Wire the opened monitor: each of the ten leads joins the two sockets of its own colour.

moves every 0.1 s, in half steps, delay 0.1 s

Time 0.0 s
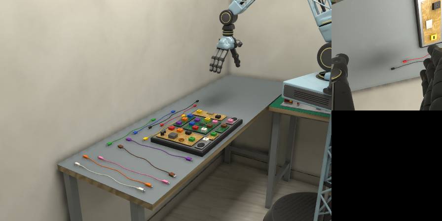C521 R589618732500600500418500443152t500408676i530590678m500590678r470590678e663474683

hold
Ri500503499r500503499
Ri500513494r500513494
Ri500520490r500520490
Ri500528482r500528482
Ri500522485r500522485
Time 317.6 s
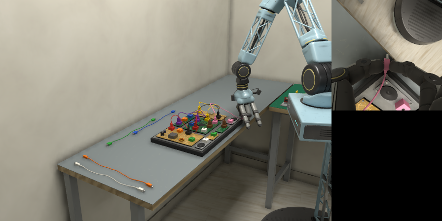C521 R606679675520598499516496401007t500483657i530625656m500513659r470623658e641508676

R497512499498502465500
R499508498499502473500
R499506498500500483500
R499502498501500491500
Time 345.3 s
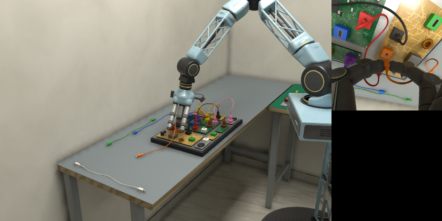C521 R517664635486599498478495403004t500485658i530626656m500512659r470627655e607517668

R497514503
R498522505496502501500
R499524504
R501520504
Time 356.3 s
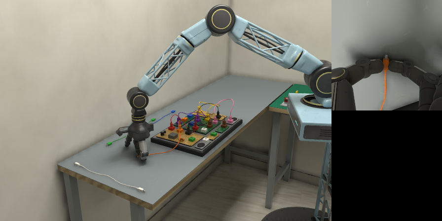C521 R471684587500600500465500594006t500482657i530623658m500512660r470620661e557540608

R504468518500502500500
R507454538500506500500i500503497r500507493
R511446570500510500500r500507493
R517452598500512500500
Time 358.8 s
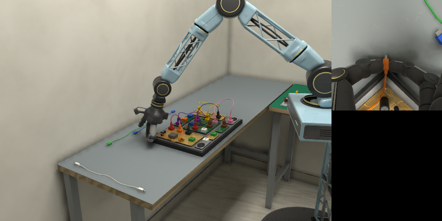C521 R478680624470595501484494599006t500482657i530624658m500512660r470625657e571524623

R503504501500502517500
hold
R503500501
R502500499501500502500
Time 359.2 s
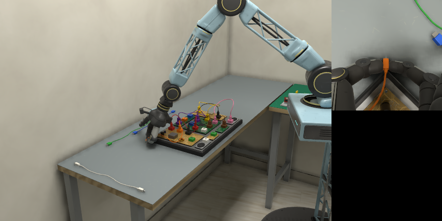C521 R477681624458591501487492599006t500482658i530624658m500512660r470625657e571522620

hold
hold
hold
Rt500505498i500500499m500493497r500499500
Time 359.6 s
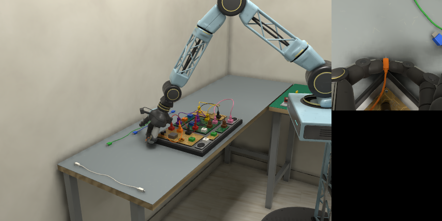C521 R477681624457590501487492599007t500482658i530624658m500512660r470625657e571522619

Rt500513493i500497502m500480488r500497503
R501498502t500521487i500494505m500469477r500494505
R499496503t500522485i500493505m500467474r500493506
R492490503501500496500t500523485i500494504m500467474r500491507
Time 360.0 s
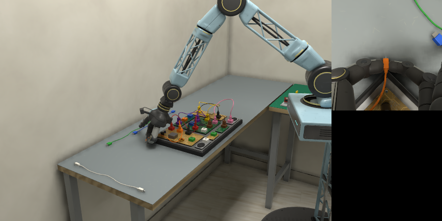C521 R477681624457590501487492599004t500484657i530617664m500511659r470620661e571522619

R485484501499498492500t500522485i500496503r500492506
R476478498499498479500i500499501r500494505
R470474498499498466500e486522507
R466472495499498460500e470532487
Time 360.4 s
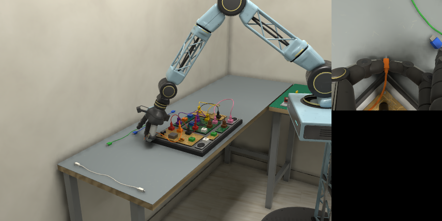C521 R475679624464593501485493599004t500484657i530608671m500512660r470611668e571523622

R470476491498498456500e459544472
R475478494499498460500e459548472
R483484493498498471500e466544480
R490490497500500481500i500499500r500500499e478530491
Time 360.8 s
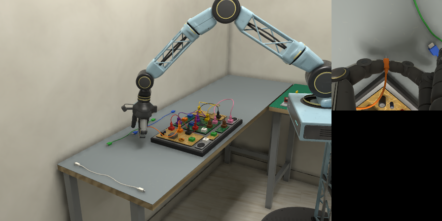C521 R469673623495600500483499598004t500484657i530609670m500512660r470608670e563533618

hold
hold
R500500500i500495503r500503498
Ri500493504
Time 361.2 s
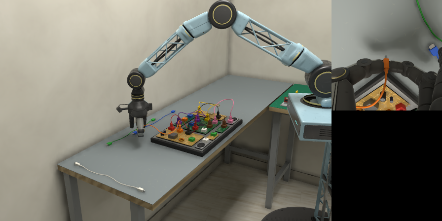C521 R468672623501600500483500599004t500484657i530607670m500512660r470603673e561534617

Ri500505496r500509494
Ri500518487
Ri500520486r500508494
Ri500516487r500508494
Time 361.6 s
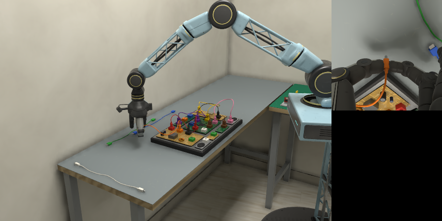C521 R468672622500600500483500599004t500484657i530614665m500512660r470607671e561534617

Rr500508494
Rr500508494
Ri500505495r500508494
Rr500508494
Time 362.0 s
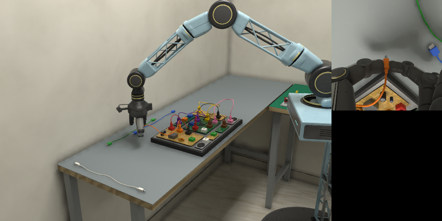C521 R468672622500600500483500599004t500484657i530621660m500512660r470610669e561534617

hold
hold
R508490506499506498500
R518476515501512496500
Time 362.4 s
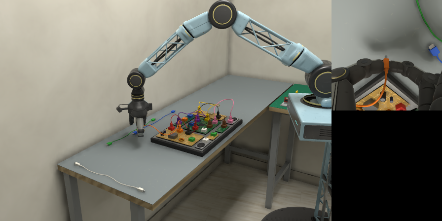C521 R468672622501600500483500599004t500484657i530623658m500512660r470614666e561534617

R533456529501524491500
R550440540502536487500
R562422551500546483500
R571412558500552481500
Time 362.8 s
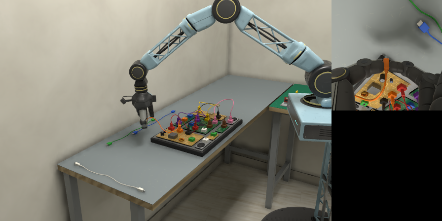C521 R476662629507600500504499600004t500484657i530623658m500512660r470615666e565528617

R575408565497554478500
R578412566494556477500
R581422569492558477500
R586432572490562476500
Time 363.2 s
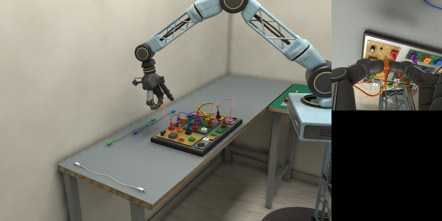C521 R494641645521597491548498588004t500484657i530623658m500512660r470615666e576516621

R594446576485566475500
R598462581481568477500e539488565
R598480581480568479500e539494571
R589498575480564484500
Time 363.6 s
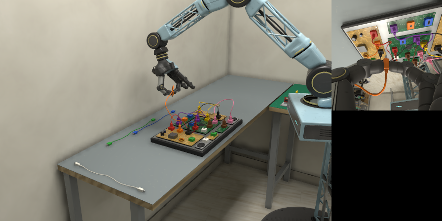C521 R512633658526592471580496560004t500484657i530623658m500512660r470615665e582513629

R571530560481552488500
R551560544487536492500
R527592523492520496500
R511606509
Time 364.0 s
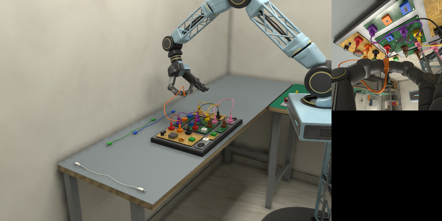C521 R525641669520586453595495530004t500484657i530623658m500512660r470615665e587515642

R503602501
R501582502500500500500
R500552500
R500528500
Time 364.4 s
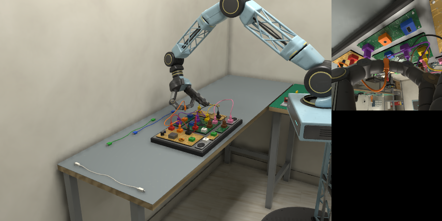C521 R526661670520585451596495529004t500484657i530623658m500512660r470615665e581525648

R500512500
hold
hold
hold
R497504499
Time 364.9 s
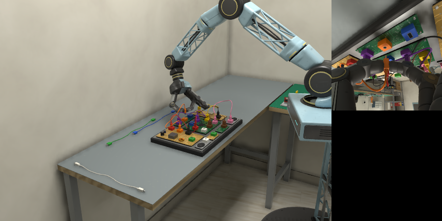C521 R526663670519585452596495529004t500484657i530623658m500512660r470615665e580527649

R495510498501500497500
R493516498501502496500
R490520497
R493520498
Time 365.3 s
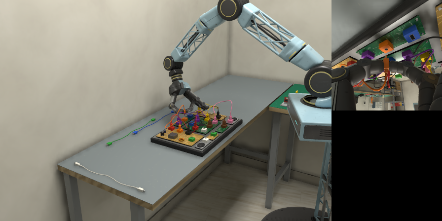C521 R525665669520585452596493528004t500484657i530623658m500512660r470615665e578529648

R496516499
R497510499
R500506500
R500506500
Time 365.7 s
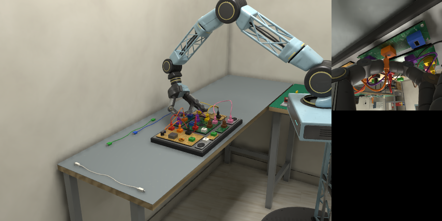C521 R524668669521585452596493528004t500484657i530623658m500512659r470615665e576531649

R500506500499500498500
hold
hold
hold
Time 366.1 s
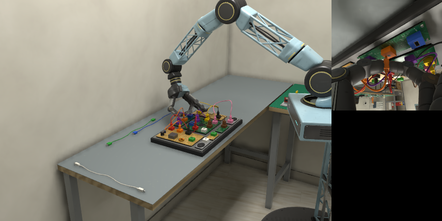C521 R524668669521585452596492528004t500484657i530623658m500512659r470615665e576532649

R502502499
R503498501
R507496502
R511498502
R507502502
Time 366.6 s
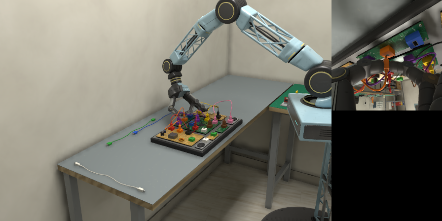C521 R525668670521585452596492528004t500484657i530623658m500512660r470615665e576531649

R503506501
R500506500
hold
hold
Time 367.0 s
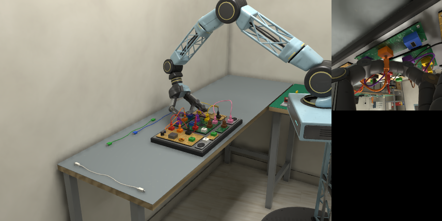C521 R525669670521585452596492528004t500484657i530623658m500512660r470615665e577531649

R500500500
R499496498
R501494496
R502496495
R501502497e506498504
R500506500
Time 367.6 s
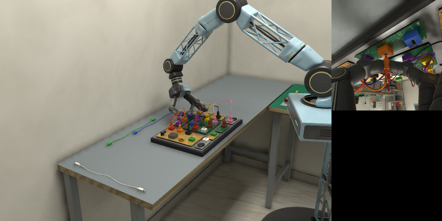C521 R525668669521585452596492528004t500484657i530623658m500512660r470615665e577531649

R500506500
R502506499
hold
hold
R500502500
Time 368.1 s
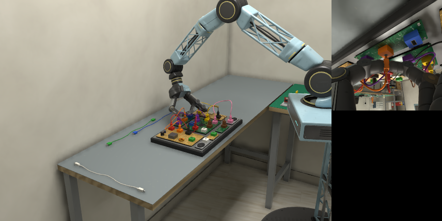C521 R525668669521585452596492528004t500484657i530623658m500512660r470615665e577531650

R500498500
R499498504
R499498509
R498502507
R499506503
hold
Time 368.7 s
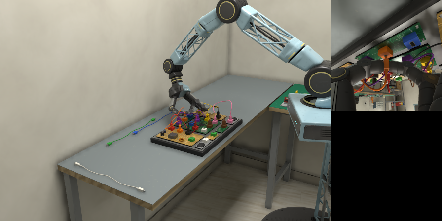C521 R525668670521585452596492528004t500484657i530623658m500512660r470615665e577531650

R500504500
hold
hold
R501510497
R501518497
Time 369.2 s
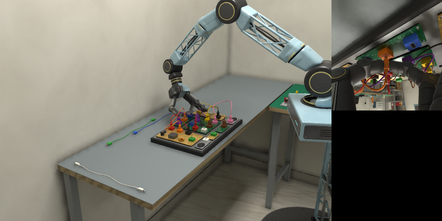C521 R525669670521585452596492528004t500484657i530623658m500512660r470615665e577532650

R503522497
R503522497
R503520497
hold
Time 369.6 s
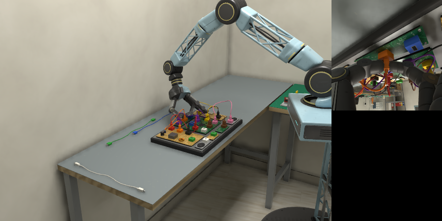C521 R525671670521585452596492528004t500485657i530623658m500512659r470615665e576533650

hold
R501510497t500497502i500501499m500505501r500509492
R501504497t500493502m500509501
R501502497t500492502m500511501r500509492
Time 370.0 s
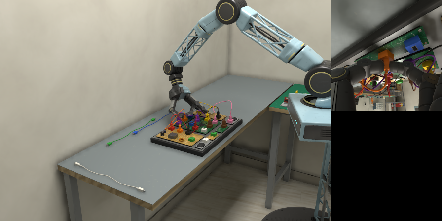C521 R525671670521585452596493528006t500484657i530622659m500513659r470617664e576532650

R502500499t500493501i500504496m500509500r500508493
R502494499t500494501m500502500r500505496
R500488500m500498500r500505496
R502480499t500499500r500501499
